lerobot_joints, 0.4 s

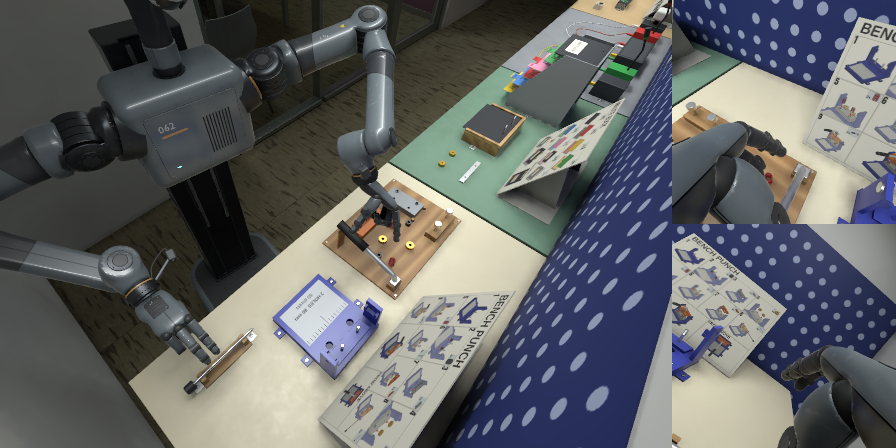R joints -17 89 -24 136 -28 -36 103, 479 -244 139, 49 8 -87, 86 13 50, 96, tips 17 -13 122, 29 106 123, 6 107 125, -13 40 67. L joints 77 97 -84 124 -115 52 -50, 523 230 172, 32 -54 -78, -54 -78 31, 71, tips 17 13 122, 29 -105 123, 6 -44 75, -13 -40 67. Torso joints 672. Base. Camera 821 -183 874, -44 40 -80, 64 77 4
{"right_j1.pos": -17.4, "right_j2.pos": 88.6, "right_j3.pos": -23.8, "right_j4.pos": 136.1, "right_j5.pos": -27.7, "right_j6.pos": -36.2, "right_j7.pos": 103.2, "right_grip.pos": 100, "right_thumb_x.pos": 16.8, "right_thumb_y.pos": -13.0, "right_thumb_z.pos": 121.8, "right_index_x.pos": 29.1, "right_index_y.pos": 106.0, "right_index_z.pos": 123.5, "right_middle_x.pos": 5.6, "right_middle_y.pos": 107.0, "right_middle_z.pos": 124.6, "right_ring_x.pos": -13.1, "right_ring_y.pos": 40.0, "right_ring_z.pos": 66.9, "left_j1.pos": 77.5, "left_j2.pos": 96.6, "left_j3.pos": -84.5, "left_j4.pos": 124.0, "left_j5.pos": -115.3, "left_j6.pos": 52.2, "left_j7.pos": -50.4, "left_grip.pos": 74, "left_thumb_x.pos": 16.9, "left_thumb_y.pos": 12.9, "left_thumb_z.pos": 121.9, "left_index_x.pos": 29.0, "left_index_y.pos": -105.0, "left_index_z.pos": 123.5, "left_middle_x.pos": 5.6, "left_middle_y.pos": -44.2, "left_middle_z.pos": 74.9, "left_ring_x.pos": -13.1, "left_ring_y.pos": -40.4, "left_ring_z.pos": 66.7, "t1.pos": 672.3, "forward.pos": 0.0, "left.pos": 0.0, "turn_left.pos": 0.0}

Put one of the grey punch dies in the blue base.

{"right_j1.pos": -17.5, "right_j2.pos": 88.5, "right_j3.pos": -23.7, "right_j4.pos": 136.0, "right_j5.pos": -27.8, "right_j6.pos": -36.1, "right_j7.pos": 103.3, "right_grip.pos": 100, "right_thumb_x.pos": 16.8, "right_thumb_y.pos": -12.7, "right_thumb_z.pos": 121.9, "right_index_x.pos": 29.1, "right_index_y.pos": 105.9, "right_index_z.pos": 123.5, "right_middle_x.pos": 5.6, "right_middle_y.pos": 107.0, "right_middle_z.pos": 124.6, "right_ring_x.pos": -13.0, "right_ring_y.pos": 40.1, "right_ring_z.pos": 67.2, "left_j1.pos": 81.9, "left_j2.pos": 96.6, "left_j3.pos": -85.9, "left_j4.pos": 125.4, "left_j5.pos": -117.2, "left_j6.pos": 66.4, "left_j7.pos": -49.9, "left_grip.pos": 74, "left_thumb_x.pos": 16.8, "left_thumb_y.pos": 12.7, "left_thumb_z.pos": 121.9, "left_index_x.pos": 29.1, "left_index_y.pos": -105.1, "left_index_z.pos": 123.5, "left_middle_x.pos": 5.6, "left_middle_y.pos": -44.0, "left_middle_z.pos": 75.4, "left_ring_x.pos": -12.8, "left_ring_y.pos": -40.5, "left_ring_z.pos": 67.4, "t1.pos": 673.1, "forward.pos": 0.0, "left.pos": 0.0, "turn_left.pos": 0.0}
